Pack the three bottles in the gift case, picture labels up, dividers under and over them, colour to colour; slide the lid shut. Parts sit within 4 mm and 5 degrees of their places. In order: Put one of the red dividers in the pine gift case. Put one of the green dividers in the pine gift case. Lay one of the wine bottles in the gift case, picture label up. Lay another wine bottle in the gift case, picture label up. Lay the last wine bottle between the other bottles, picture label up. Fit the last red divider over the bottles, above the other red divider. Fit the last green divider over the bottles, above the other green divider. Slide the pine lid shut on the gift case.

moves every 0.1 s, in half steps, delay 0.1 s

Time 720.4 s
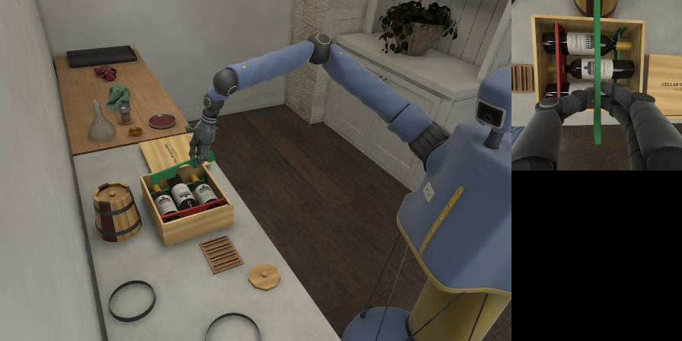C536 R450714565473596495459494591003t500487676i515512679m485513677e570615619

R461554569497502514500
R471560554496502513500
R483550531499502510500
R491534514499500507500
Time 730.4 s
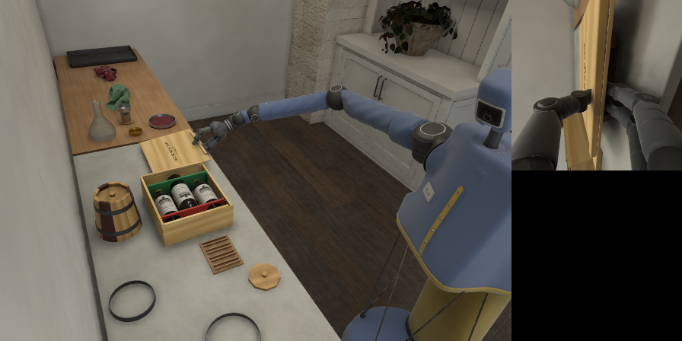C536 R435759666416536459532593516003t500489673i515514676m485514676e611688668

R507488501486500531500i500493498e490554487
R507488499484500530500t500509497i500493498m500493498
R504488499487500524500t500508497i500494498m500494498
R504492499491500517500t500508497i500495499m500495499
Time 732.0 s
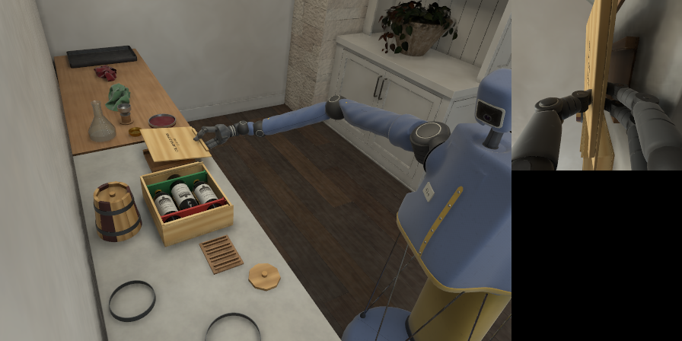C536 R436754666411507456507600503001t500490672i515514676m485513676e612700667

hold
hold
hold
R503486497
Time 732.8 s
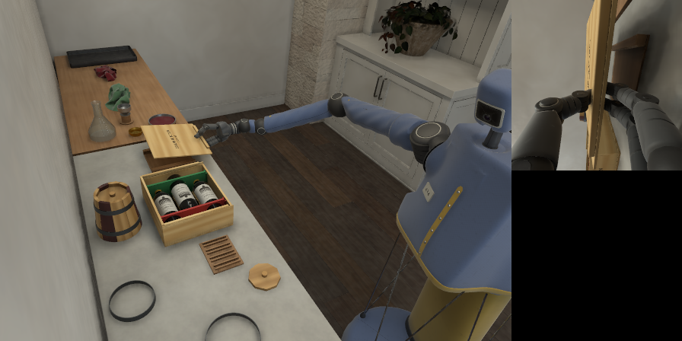C536 R439748665410506456505600503001t500490673i515514676m485513677e615697669

R579444455501498499500
R594452447501498499500
R599462441501496499500
R604470440501496499500
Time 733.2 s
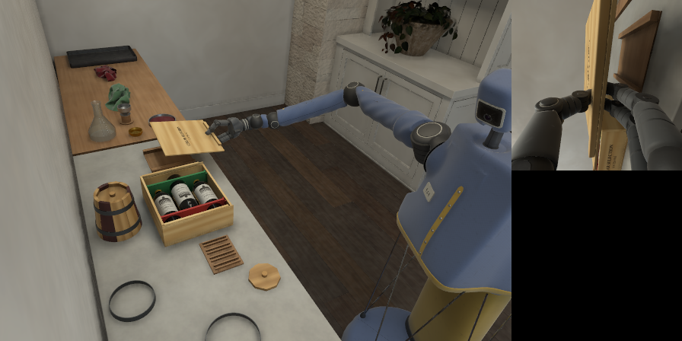C536 R455738655410509456508600504001t500490673i515514676m485513677e633686677

R605474438501496499500
R606480437501496499500
R606484437501496499500
R606486437
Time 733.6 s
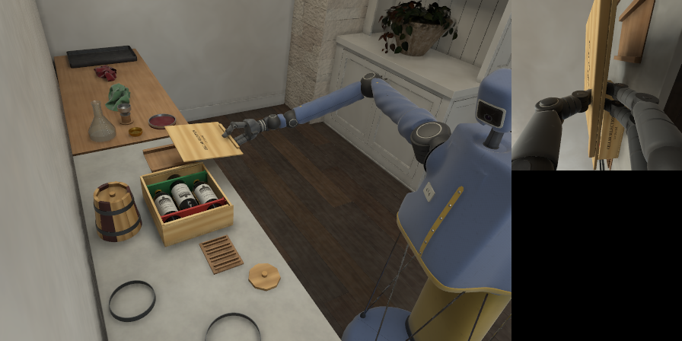C536 R477734642411512456510599506001t500490673i515514676m485513677e652676682

R605488436501498499500e571464506
R605492436501496499500e571470503
R605492433501496499500
R602496433
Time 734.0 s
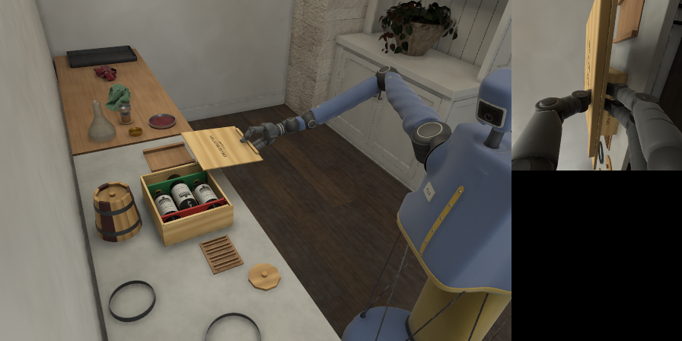C536 R500732629412514455512599508001t500490673i515514676m485513677e670667684

R602500430501496499500
R599504430501496499500
R595508428501496499500
R581516428501498499500
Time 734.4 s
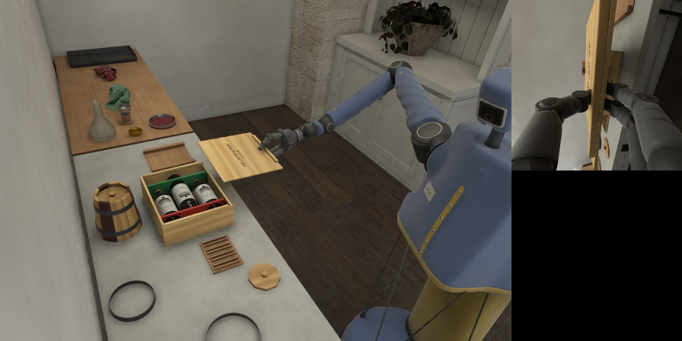C536 R521734614413517455514598510001t500490673i515514676m485513677e682659683

R564522434500498497500e513494499
R538522451e499502501
R520516466500496500500e494506503
R509508483
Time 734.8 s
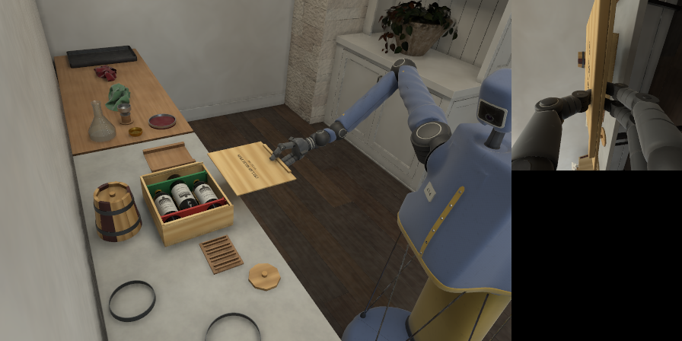C536 R532738603413520454517598511001t500490673i515514676m485513677e686656682

hold
hold
R496496496501500501500
R487498493
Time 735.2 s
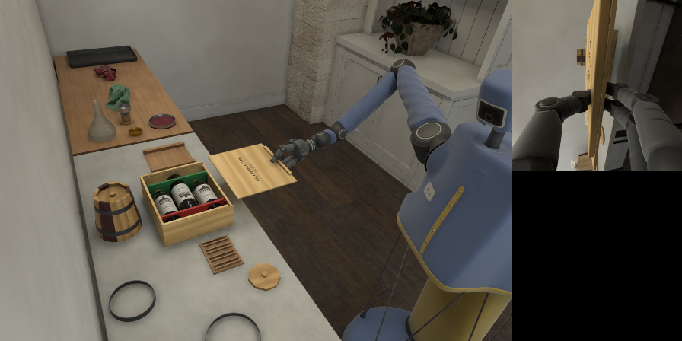C536 R532739601414520453517598512001t500490673i515514676m485513677e685657682

R477498491503500500500
R473498493504502501500
R477498494504502501500
R484498496504500501500
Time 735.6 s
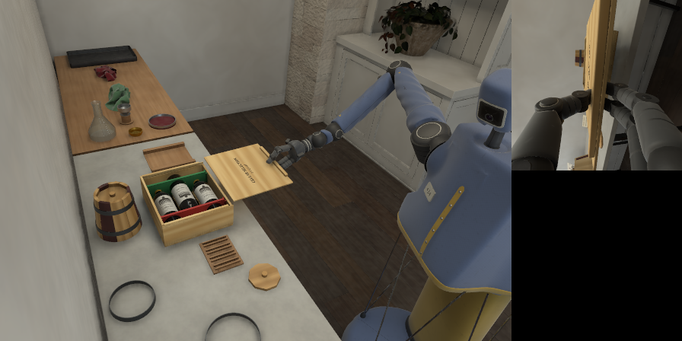C536 R527740600414522454517597514001t500490673i515514676m485513677e682659683

R490500493
R494502491500500500500
R497504494
R500504494
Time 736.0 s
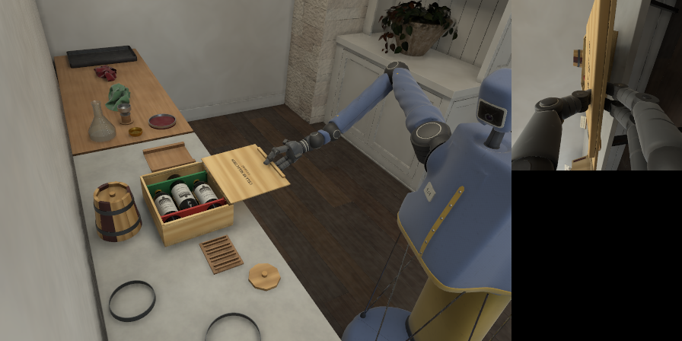C536 R525741599414524455518597516001t500490673i515514676m485513677e679660683

R506504489
R509502486
R509502486500500500500t500515493m500483493
R506506486
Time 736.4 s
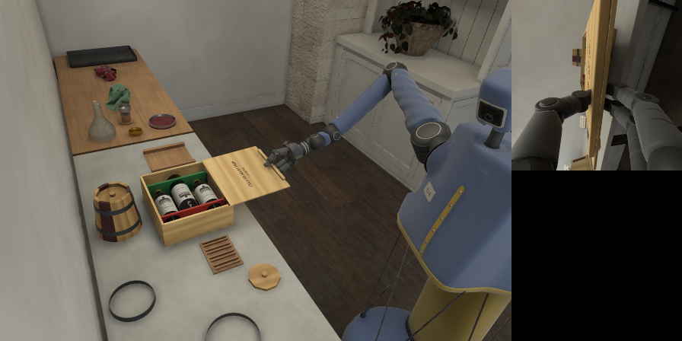C536 R525743597414524455519597516001t500490673i515514676m485513677e678661683

R501510490496500499500
R497514494492500497500
R489510497494500497500
R476504496
